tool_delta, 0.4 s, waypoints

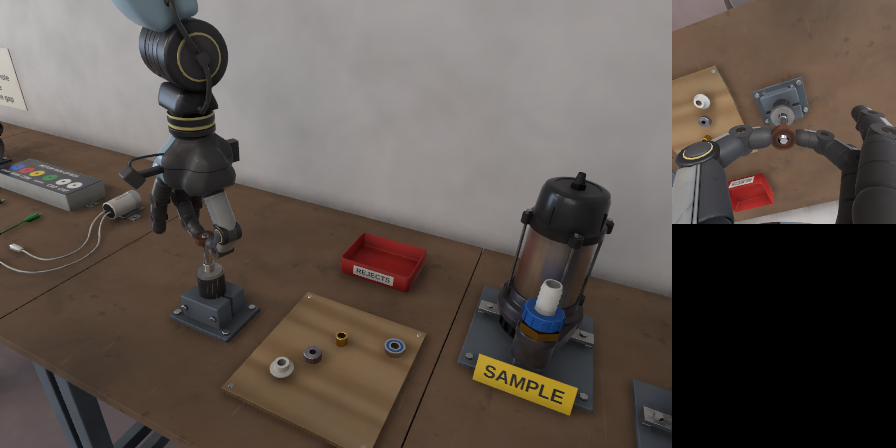R -188 371 581, -2 100 2, -69 -3 73, 23, tips 0 -25 157, 30 96 175, 0 21 160, -30 98 175. Camera 1274, 1 50 87, 100 -3 0

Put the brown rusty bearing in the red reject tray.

R500500493500500501486t500522488i500498501m500465477r500497502
